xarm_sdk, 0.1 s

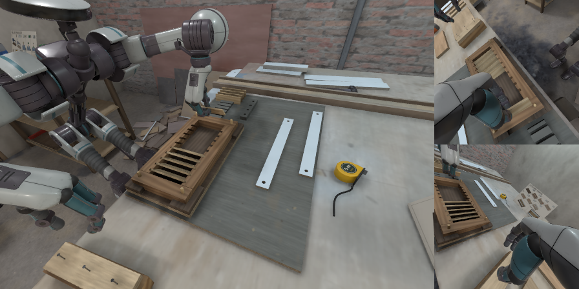R 655 -438 184, 0 0 -100, 86 51 0, 53, tips 21 21 153, 30 94 155, 6 95 155. L 647 94 140, 4 49 -87, 0 87 49, 0, tips 21 -48 152, 29 -69 155, 6 -69 154. Base. Camera 1013 -480 525, -38 66 -65, 89 44 -8
right.set_servo_cartesian([655.4, -437.7, 183.9, 180.0, 0.2, 120.9])
right.set_gripper_position(377)
right.move_thumb(21.2, 21.3, 153.0)
right.move_index(30.1, 94.3, 155.0)
right.move_middle(5.5, 94.7, 154.6)
left.set_servo_cartesian([647.3, 93.7, 139.8, 150.5, 2.1, 179.1])
left.set_gripper_position(2)
left.move_thumb(21.3, -48.2, 152.3)
left.move_index(28.9, -68.6, 154.5)
left.move_middle(6.3, -69.2, 154.1)
base.move(0.0, 0.0, 0.0)

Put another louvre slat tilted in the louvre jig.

right.set_servo_cartesian([655.7, -437.6, 183.9, 179.9, 0.2, 120.9])
right.set_gripper_position(378)
right.move_thumb(21.3, 21.2, 153.0)
right.move_index(30.1, 94.1, 155.0)
left.set_servo_cartesian([654.6, 45.1, 138.8, 144.7, 3.0, 178.3])
left.set_gripper_position(0)
left.move_thumb(23.6, -68.9, 144.6)
left.move_index(28.8, -53.4, 148.3)
left.move_middle(6.6, -61.4, 150.3)
base.move(-0.1, 0.0, 0.0)
